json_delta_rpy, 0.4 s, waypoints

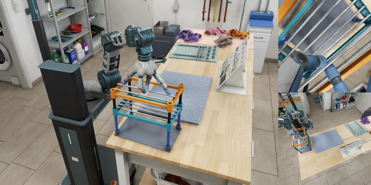R -137 -466 1180, 0 0 -100, -100 8 0, 2, tips 0 -8 156, 117 0 144, 0 13 156, -117 0 144. Base. Camera -1073 -815 1812, 78 32 -55, 35 -93 -4

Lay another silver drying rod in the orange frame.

{"arm": {"position": {"x": -0.1, "y": -0.6, "z": -5.1}, "rotation": {"roll": -0.1, "pitch": 0.1, "yaw": 0.0}, "grip": 0.00, "thumb": {"thumb_x": 0.0, "thumb_y": 10.1, "thumb_z": -6.0}, "index": {"index_x": -6.6, "index_y": 0.0, "index_z": 4.7}, "middle": {"middle_x": 0.0, "middle_y": -24.9, "middle_z": -16.9}, "ring": {"ring_x": 6.3, "ring_y": 0.0, "ring_z": 4.5}}}
